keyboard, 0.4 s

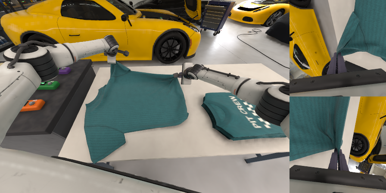R 264 452 608, 2 65 76, 2 -76 65, 4. L -242 366 684, -29 69 67, -2 69 -72, 3. Base. Head 11 49. Camera 508, 0 75 66, 100 0 0

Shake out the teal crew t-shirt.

R> d14 w1 x3 L> d15 f3 w3 x3
